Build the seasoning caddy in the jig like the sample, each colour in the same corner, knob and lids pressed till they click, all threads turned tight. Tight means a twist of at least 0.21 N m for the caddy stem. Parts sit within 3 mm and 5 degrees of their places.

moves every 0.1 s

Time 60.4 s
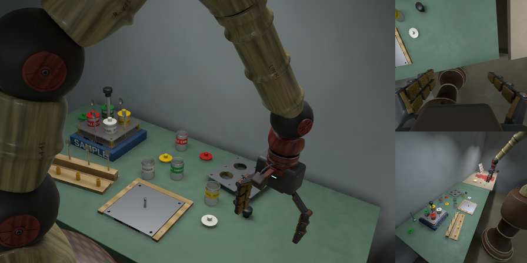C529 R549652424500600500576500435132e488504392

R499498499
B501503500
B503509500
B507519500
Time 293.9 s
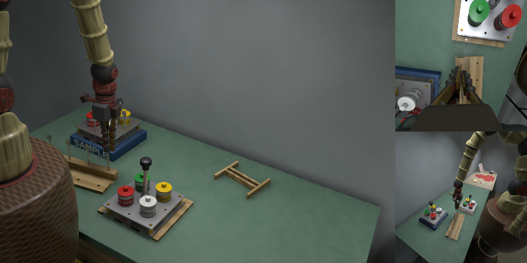C529 R436684548501600500465500406004e416519509

R506461494
R512459488
R519459483500501501500
R525461478500502500500
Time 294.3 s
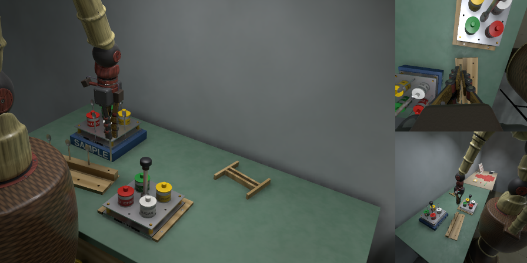C529 R439670545500600500466500406003e414508497

R530463473499503500500
R533464471499503500500
R535464469499503500500
R535464469499503499500
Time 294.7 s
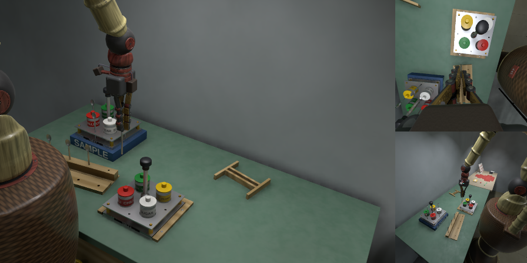C529 R452653532500600501462501408003e413500483

R534464469499503499500
R534464469
R536468468499502500500
R538474467499503500500
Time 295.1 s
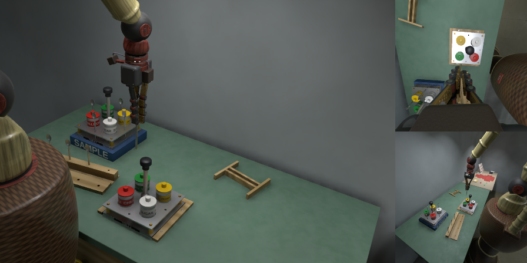C529 R463641521500600501459501409003e411495471

R537486468499503500500
R535498470499503499500
R531515473499503499500
R527527476499503499500
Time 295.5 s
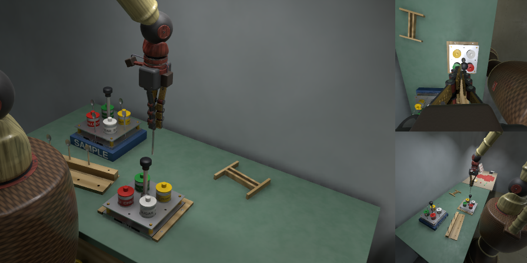C529 R479638507499600501455501411003e415495468

R523539479499503499500
R520545482
R515551485500502499500
R512551488500503499500
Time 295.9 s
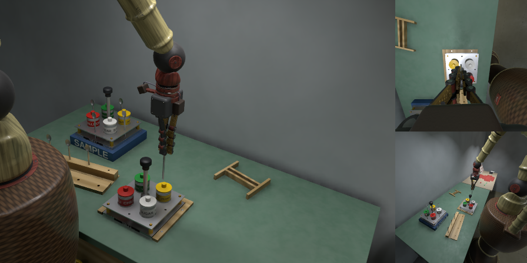C529 R487655499499600500452500412003e430503472

R508545490
R506535493500502499500
R502524496
R499515498500501499500
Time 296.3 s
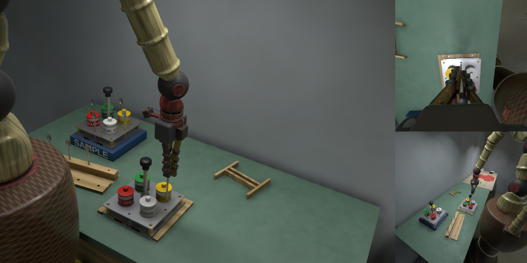C529 R490671496499600500449500414003e441512475

R499506499
hold
hold
hold
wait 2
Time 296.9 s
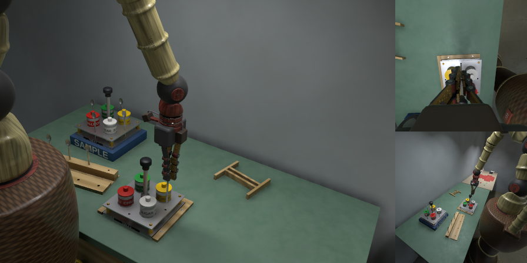C529 R490673496500600500449500414003e442513476

R498499501
hold
R498498500
hold
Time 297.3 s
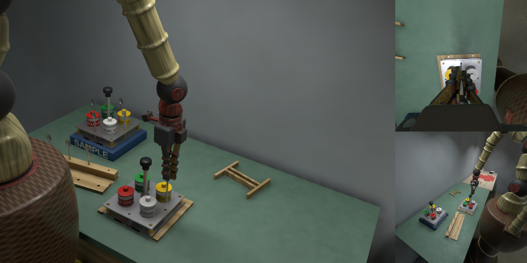C529 R489673497500600500449500414003e442513476

hold
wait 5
R498505500
R497510500
R497512500
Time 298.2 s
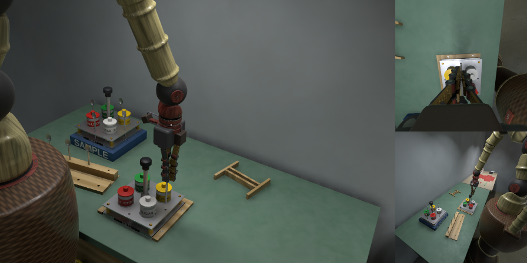C529 R489675497500600500449500414003e443514477

R499509500500500499500
R499507500
R499505499
R499503500
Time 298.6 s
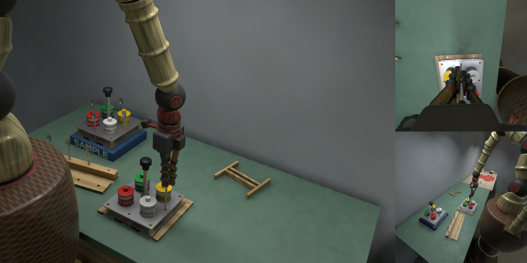C529 R489679497500600500449500414003e445517478

R499502500
R499503500
R499504499
hold
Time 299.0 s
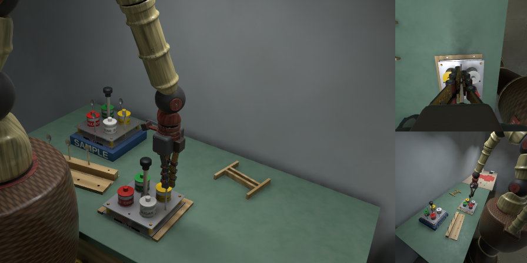C529 R489681497500600500449500414003e447518478

hold
hold
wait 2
R499505500
R498511500
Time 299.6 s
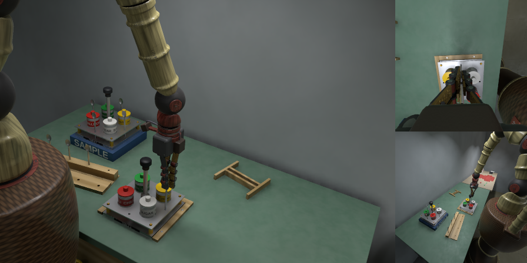C529 R489682497501600500449500414003e447519479

R498513499
R499509499
R499506499500500500500
R499503500500500500510
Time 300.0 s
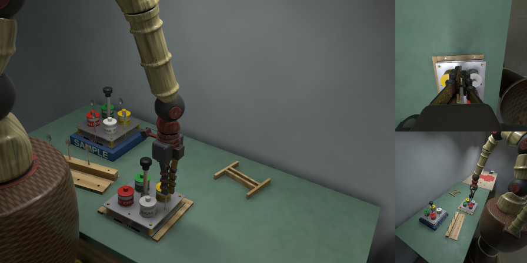C529 R489687497500600500449500414003e450522480

hold
R499499500
hold
hold
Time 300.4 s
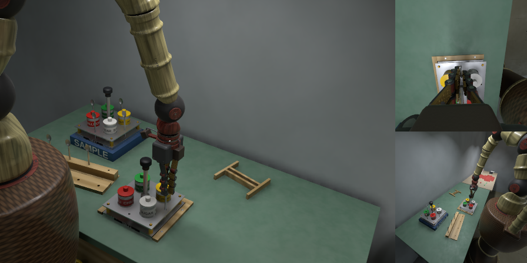C529 R489687497500600500449500414009e450522480

hold
R499497499
R499491499
R499483499
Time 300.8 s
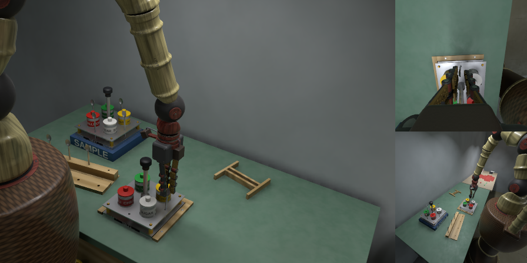C529 R489687497500600500449500414016e450522480

R499473500
R498466500500500500511
R495458503
R490455506500499500500
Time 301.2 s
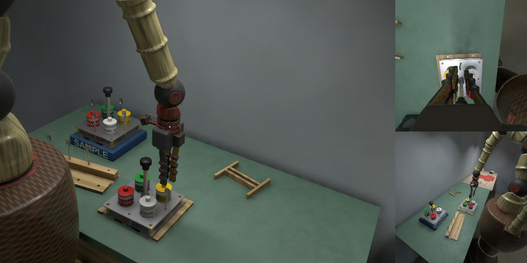C529 R488674497501600500449500414016e442513476

R481458512500498500500
R473465518500498501500
R465475525499497501500
R460483529500497501500
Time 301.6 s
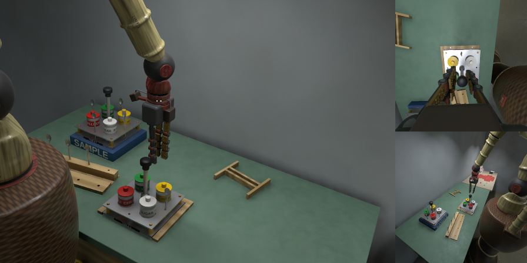C529 R479660505501600500451500413027e428504475

R455493532500497501500
R453499533500497501500
R452506533500497501500
R452508533501497501500
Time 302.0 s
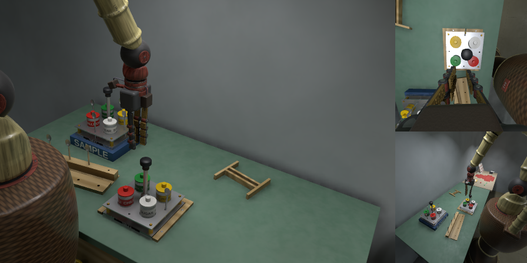C529 R461659519501600499455499411027e419502481

R452511533501497501500
R452512533501497501500
R453513533501497501500
R453513532502497501500
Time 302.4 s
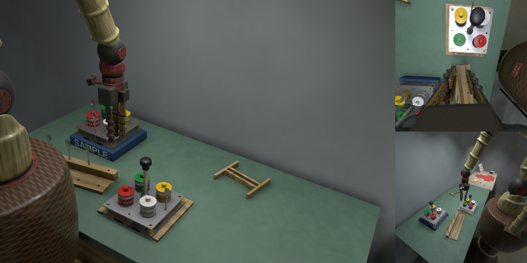C529 R443664534501600498459499409027e413505490

R453512532502497501500
R454513532501497502500
R458518529501497502500
R464523524501497501500
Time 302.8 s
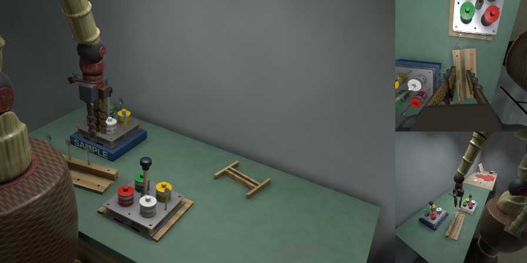C529 R426670548501600499463499407027e407509501

R473523517
R481519512501498501500
R490514506
R495510502501499501500
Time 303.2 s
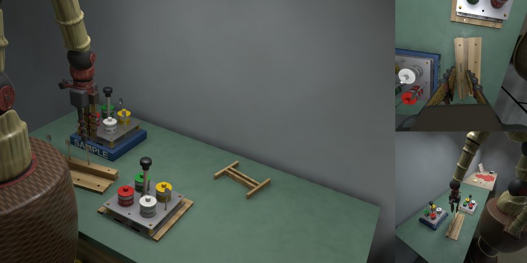C529 R418678555501600499465499406027e404515510

R498505500
hold
hold
hold
hold
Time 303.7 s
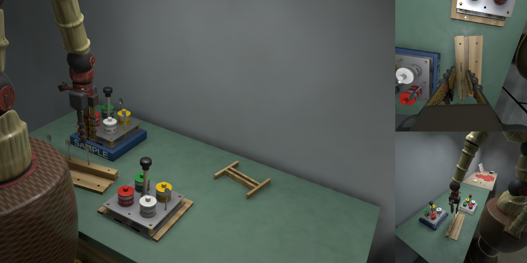C529 R417680555500600500466500406027e404516511

hold
R502499498
hold
R501498498
hold
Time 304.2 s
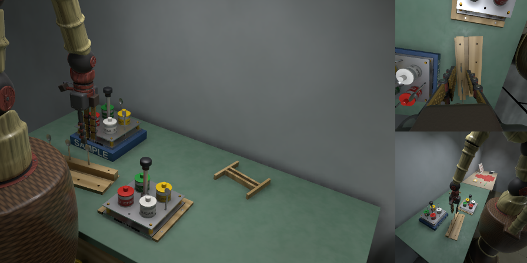C529 R418680555500600500466500406027e405516511

hold
hold
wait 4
R500506498
R500513498
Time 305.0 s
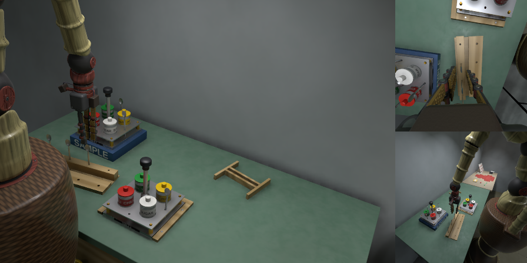C529 R417682554500600500466500406027e405517512

R500516498
R501514500
R501511499
R501508498501500500473
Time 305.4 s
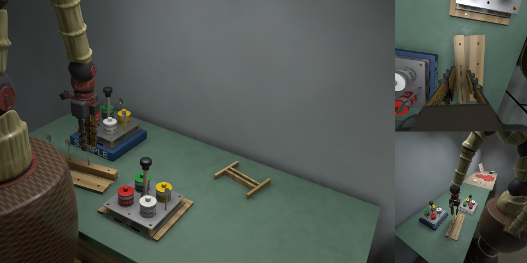C529 R418688555500600500466500406027e406522516

R500505498
R500503498
hold
R500499499
